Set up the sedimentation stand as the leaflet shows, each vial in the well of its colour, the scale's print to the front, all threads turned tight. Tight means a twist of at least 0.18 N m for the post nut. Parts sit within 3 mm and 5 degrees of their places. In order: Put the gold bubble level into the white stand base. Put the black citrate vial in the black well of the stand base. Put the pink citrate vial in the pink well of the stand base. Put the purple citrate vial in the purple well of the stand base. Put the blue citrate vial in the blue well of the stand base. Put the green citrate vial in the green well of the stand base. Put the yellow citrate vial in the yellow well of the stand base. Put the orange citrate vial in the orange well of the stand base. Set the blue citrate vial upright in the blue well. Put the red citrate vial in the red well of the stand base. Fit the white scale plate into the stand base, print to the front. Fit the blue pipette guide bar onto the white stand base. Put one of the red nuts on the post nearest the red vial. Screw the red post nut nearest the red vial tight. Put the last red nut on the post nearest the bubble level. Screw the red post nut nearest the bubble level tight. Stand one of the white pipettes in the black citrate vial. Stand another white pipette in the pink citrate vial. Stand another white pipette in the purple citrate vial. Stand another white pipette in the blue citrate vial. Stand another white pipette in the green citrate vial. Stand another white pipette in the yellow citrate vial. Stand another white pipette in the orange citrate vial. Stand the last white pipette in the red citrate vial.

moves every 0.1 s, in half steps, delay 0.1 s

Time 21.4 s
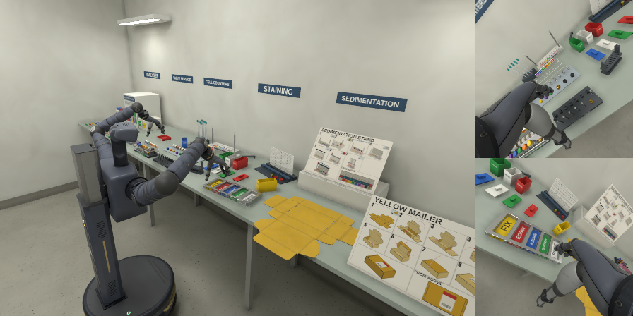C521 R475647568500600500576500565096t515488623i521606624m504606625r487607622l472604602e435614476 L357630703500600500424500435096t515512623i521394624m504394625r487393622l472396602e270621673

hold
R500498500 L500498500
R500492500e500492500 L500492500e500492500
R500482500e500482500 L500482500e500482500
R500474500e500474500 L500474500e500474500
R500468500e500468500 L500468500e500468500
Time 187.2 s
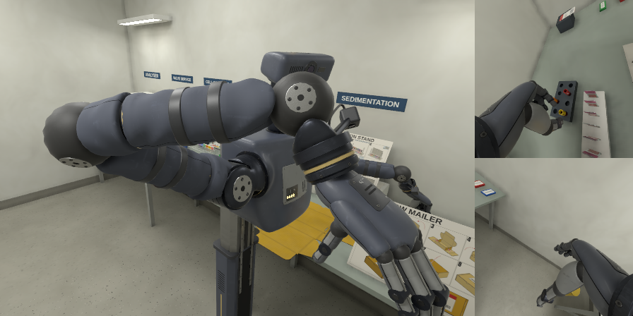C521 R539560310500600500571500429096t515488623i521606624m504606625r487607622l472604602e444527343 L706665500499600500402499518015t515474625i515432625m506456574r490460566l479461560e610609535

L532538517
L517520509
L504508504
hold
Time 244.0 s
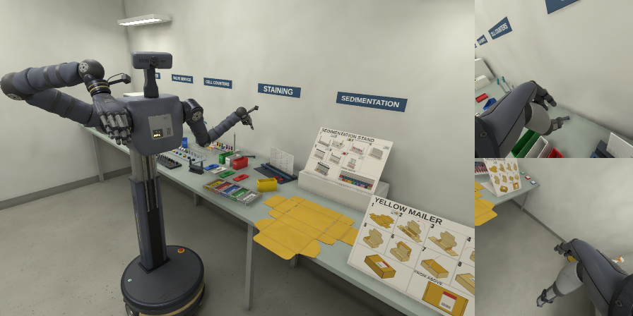C521 R408561452500600501572501431096t515488623i521606624m504606625r487607622l472604602e311527484 L532616711542585530513527405015t515474625i515432626m506456574r490460566l478461559e449631670

B511500501
B501500510
B499500525
R500498504 L496500504 B500500542
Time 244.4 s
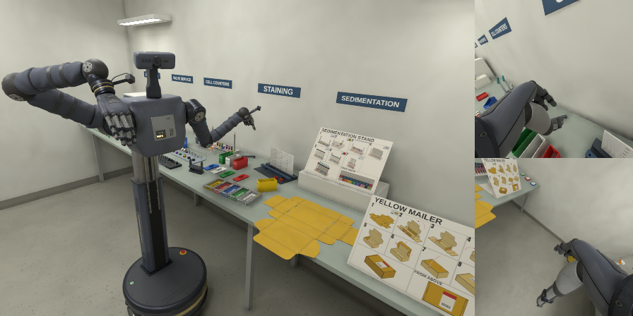C521 R413560452500600500574500433096t515488623i521606624m504606625r487607622l472604602e316527480 L528616715542585531517526405015t515474625i515432626m506456574r490460566l478461559e449631670

L502502500 B500500555
L504502500 B500500564
B500500569
B500500570
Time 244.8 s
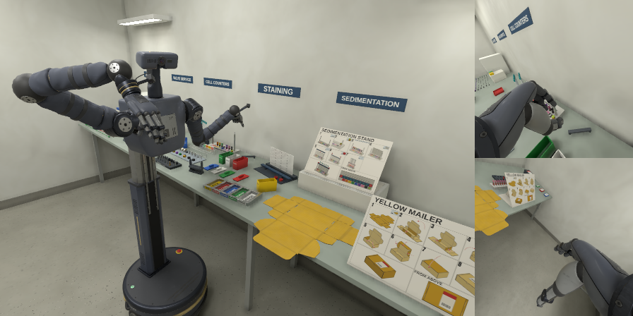C521 R438561458500600500585500448096t515488623i521606624m504606625r487607622l472604602e337527469 L503616737535585538534527410015t515474625i515432626m506456574r490460566l478461559e432631679

R496498502 B500500566
L498500500 B500500557
R502502498 B500500545
B500500531
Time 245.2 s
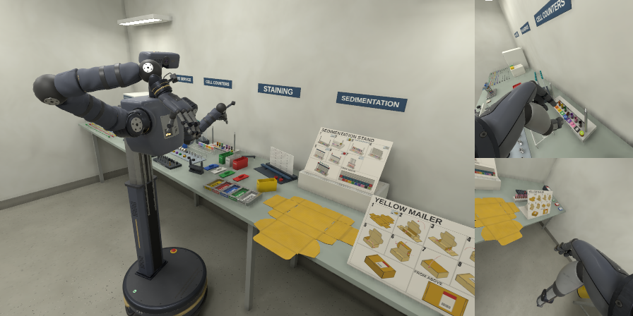C521 R459560469500600500593500463096t515488623i521606624m504606625r487607622l472604602e358527461 L474616755528585544549526417015t515474625i515432626m506456574r490460566l478461559e415631685

R498500498 L502498498 B500500515
R494500499 L504498498
R496500498
L500500498
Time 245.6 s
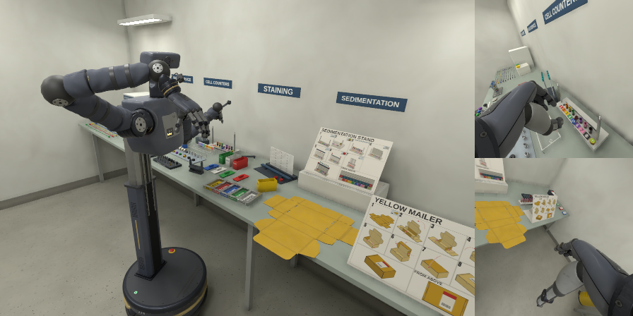C521 R461561471500600500594500466096t515488623i521606624m504606625r487607622l472604602e361527460 L470616757527585544551526418015t515474625i515432626m506456574r490460566l478461559e413631686

hold
hold
hold
hold
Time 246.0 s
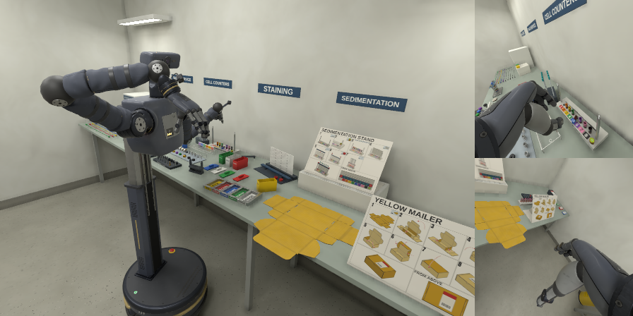C521 R461561471500600500594500466096t515488623i521606624m504606625r487607622l472604602e361527460 L470616757527585544551526418015t515474625i515432626m506456574r490460566l478461559e413631686

hold
R500508500e500508500 L500506500e500508500
R500522500e500522500 L500522500e500522500
R500538500e500536500 L500538500e500536500
R500548500e500546498 L500548500e498546496
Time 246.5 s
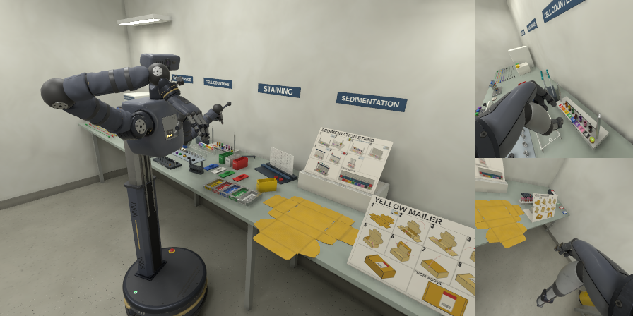C521 R461565471500600500594500466096t515488623i521606624m504606625r487607622l472604602e361532460 L470620757527585544551526418015t515474625i515432626m506456574r490460566l478461559e413636686

R500552500e500548498 L500552500e497548494
R500548500e500544498 L500548500e500546496
R500544500e500542500 L500542500e500542500
R500540500e500542500 L500540500e500540502
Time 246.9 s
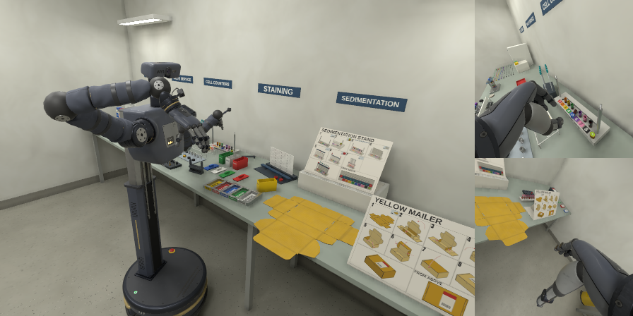C521 R461576471500600500594500466096t515488623i521606624m504606625r487607622l472604602e361541460 L470631757527585544551526418015t515474625i515432626m506456574r490460566l478461559e412645685

R500534500e500540502 L500536500e502538504
R500522500e500530504 L500522500e505530508
hold
hold
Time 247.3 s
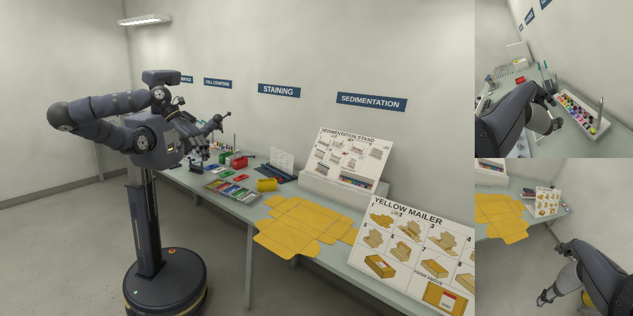C521 R461581471500600500594500466096t515488623i521606624m504606625r487607622l472604602e361548460 L470636757527585544551526418015t515474625i515432626m506456574r490460566l478461559e413652686

hold
hold
hold
L505492512500498498500
L511482529502494496500
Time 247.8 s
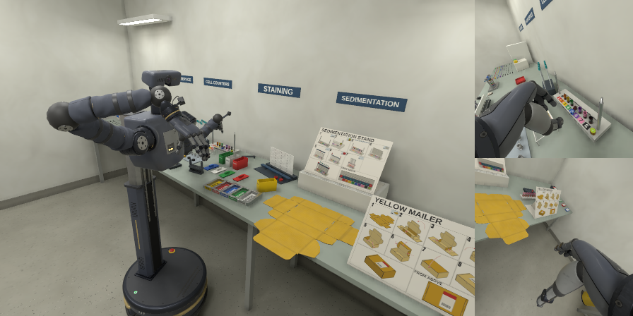C521 R461581471500600500594500466096t515488623i521606624m504606625r487607622l472604602e361547460 L470636757527585544551526418015t515474625i515432626m506456574r490460566l478461559e414651686

L521474554501488492500
L530472574503482490500e554466540
L539482585503476486500e562460539
L546500588505472484500e567462532
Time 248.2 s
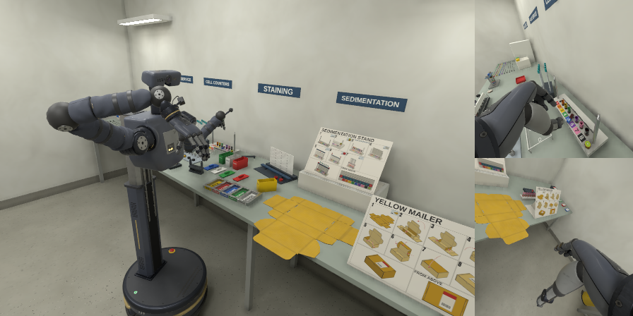C521 R461581471500600500594500466096t515488623i521606624m504606625r487607622l472604602e361547460 L475630770528583548561524424015t515474625i515432626m506456574r490460566l478461559e424645694

L545528582504470482500e564474519
L538556571504470480500e555484507
L521582554506470479500e540500495
L501598538506468479500e527514486
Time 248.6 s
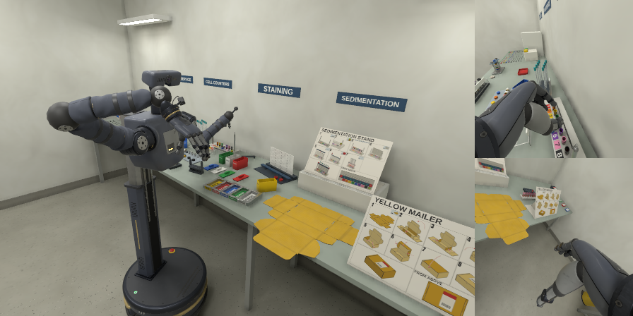C521 R461581471500600500594500466096t515488623i521606624m504606625r487607622l472604602e361547460 L484638787528578557579516440015t515474625i515432626m506456574r490460566l478461559e436641696

L484604523504470480500e516524479
L473602512504472482500e508526475
L462600505505474484500e500528474
L456592504503478486500e494526476
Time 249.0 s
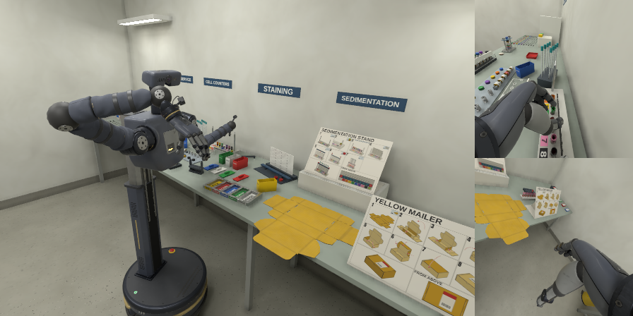C521 R461581471500600500594500466096t515488623i521606624m504606625r487607622l472604602e361547460 L481657792525572564590507457015t515474625i515432626m506456574r490460566l478461559e438644693

L460572501501486490500e489522483
L470550501502492496500
L482528500
L492510501500498500500
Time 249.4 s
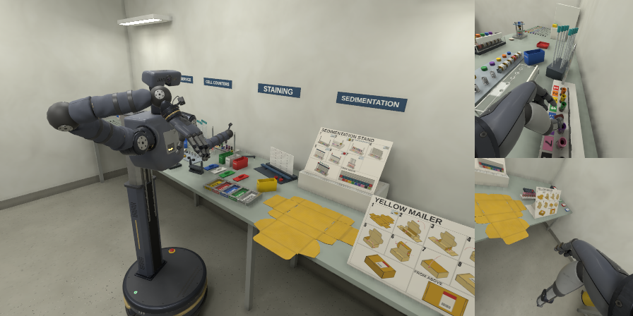C521 R461581471500600500594500466096t515488623i521606624m504606625r487607622l472604602e361547460 L472674793523569568595500468015t515474625i515432626m506456574r490460566l478461559e436650688

hold
hold
hold
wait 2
L500514498
